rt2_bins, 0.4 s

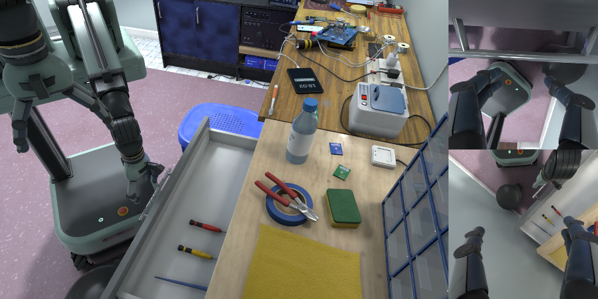R 575 56 1050, 0 0 -100, 0 100 0, 126, tips 0 -75 146, 12 74 147, -12 74 147. L 465 156 681, 0 0 -100, 71 -71 0, 70, tips 0 44 146, 12 -43 147, -12 -43 146. Camera 1044 130 1402, -62 32 -72, 46 89 0

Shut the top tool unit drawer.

0 128 128 128 128 128 128 0 128 128 128 128 128 128 128 128 128 153 153 125 139 118 128 114 128 128 128 128 128 128 128 128 128
